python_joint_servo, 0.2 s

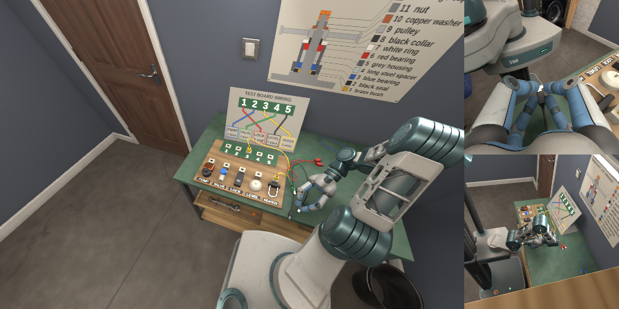R joints 31 -14 35 125 -45 72 6, 319 -8 74, -72 45 -53, 69 40 -60, 21, tips 0 -20 156, 18 0 155, 0 21 156, -22 0 156. Torso joints 562. Base. Head 20 52. Camera 11 188 707, 58 21 -79, 33 -94 0
arm.servo_j([0.544, -0.241, 0.603, 2.190, -0.785, 1.258, 0.113])
arm.gripper.move(0.021)
arm.move_thumb(0.000, -0.020, 0.156)
arm.move_index(0.018, 0.000, 0.155)
arm.move_middle(0.000, 0.021, 0.156)
arm.move_ring(-0.022, 0.000, 0.156)
torso.move(0.562)
base.move(0.000, 0.000, 0.000)
head.move(0.341, 0.909)

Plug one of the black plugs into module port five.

arm.servo_j([0.517, -0.223, 0.531, 2.213, -0.801, 1.272, 0.170])
arm.gripper.move(0.018)
arm.move_index(0.019, 0.000, 0.155)
arm.move_middle(0.000, 0.017, 0.154)
arm.move_ring(-0.018, 0.000, 0.154)
